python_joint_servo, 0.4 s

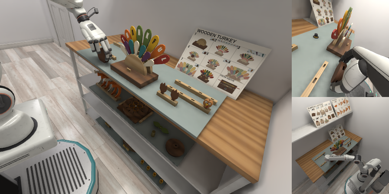R joints -40 20 88 -69 104 99, 578 237 924, 17 2 -99, 16 -99 0, 90, tips 24 9 177, 30 121 178, 6 121 178, -14 57 94, -31 56 85. Torso joints 364. Base. Camera 245 -550 1297, 54 54 -65, 78 -62 12
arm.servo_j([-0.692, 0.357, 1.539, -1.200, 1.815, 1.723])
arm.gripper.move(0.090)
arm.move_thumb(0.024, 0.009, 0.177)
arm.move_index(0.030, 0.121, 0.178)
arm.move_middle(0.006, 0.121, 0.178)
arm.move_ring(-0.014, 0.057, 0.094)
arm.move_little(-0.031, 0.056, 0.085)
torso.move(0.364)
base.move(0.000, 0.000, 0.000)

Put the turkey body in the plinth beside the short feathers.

arm.servo_j([-0.657, 0.306, 1.528, -1.226, 1.855, 1.641])
arm.gripper.move(0.076)
arm.move_thumb(0.024, 0.029, 0.177)
arm.move_index(0.030, 0.115, 0.178)
arm.move_middle(0.006, 0.111, 0.177)
arm.move_little(-0.030, 0.056, 0.085)
